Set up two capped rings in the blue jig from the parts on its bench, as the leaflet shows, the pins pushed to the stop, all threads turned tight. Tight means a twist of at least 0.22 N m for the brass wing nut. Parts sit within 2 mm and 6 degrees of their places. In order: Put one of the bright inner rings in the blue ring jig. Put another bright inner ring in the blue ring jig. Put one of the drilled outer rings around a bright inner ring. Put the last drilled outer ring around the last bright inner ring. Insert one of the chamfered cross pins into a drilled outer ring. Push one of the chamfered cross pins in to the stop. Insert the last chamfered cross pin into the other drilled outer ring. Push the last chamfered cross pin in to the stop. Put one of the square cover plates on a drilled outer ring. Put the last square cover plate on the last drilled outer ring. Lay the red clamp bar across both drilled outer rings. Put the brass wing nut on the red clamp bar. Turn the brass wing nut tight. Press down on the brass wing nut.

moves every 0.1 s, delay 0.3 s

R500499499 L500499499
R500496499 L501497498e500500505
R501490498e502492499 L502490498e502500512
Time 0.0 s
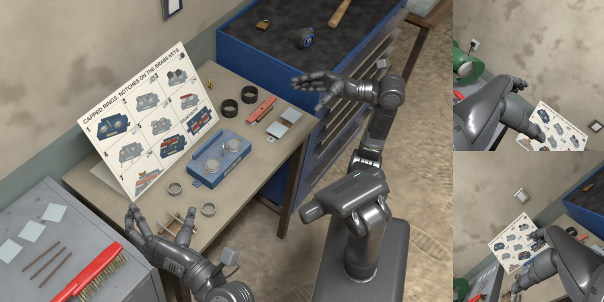C552 R559714469411519460459502591096t515488623i521606624m504606625r487607622l472604602e613782458 L472690363483516597596525512096t515512623i521394624m504394625r487393622l472396602e471746278

R502482498e503484497 L502481498e505496516
R502475498501500501500e505478497 L502474498501500501500e508491516
R501471498e505473500 L501471498e508487516
R500472498500500500500e505474501 L500473499e507485515
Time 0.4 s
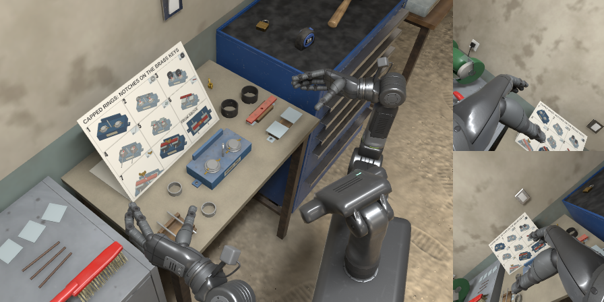C552 R559710469411519460459502591096t515488623i521606624m504606625r487607622l472604602e613779458 L473686363484517597596525512096t515512623i521394624m504394625r487393622l472396602e471745282

R499475499e504476500 L499476499e508485511
R499478500e503479498 L498479499e508487508
R499479499e503480497 L498480499e508487508
R499480499e503480497 L498480499e508487508
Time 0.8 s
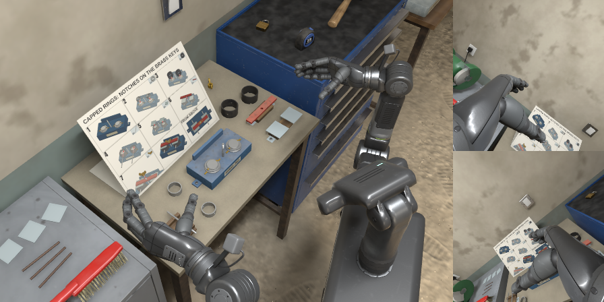C552 R560699468410519460459502591096t515488623i521606624m504606625r487607622l472604602e615768458 L473675363483516597596525512096t515512623i521394624m504394625r487393622l472396602e475739287

R498480499e502480497 L499480499e508487508
R498478499e502479498 L498480499e508486510
R498479499e502479498 L498480500500500499500e508487513
R498483499500500499500e501482496 L497484500e509492513
